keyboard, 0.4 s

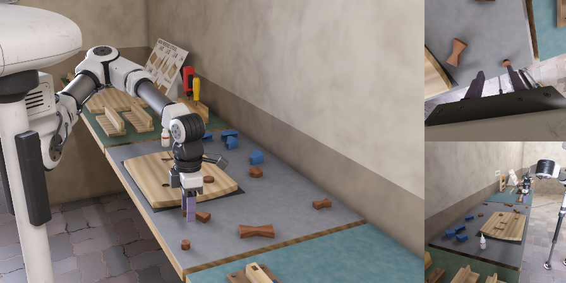R -50 597 1001, 0 100 0, 28 0 -96, 48. Base. Camera 1535, 1 38 93, 100 -2 0

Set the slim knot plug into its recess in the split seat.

> a4 f19 s27
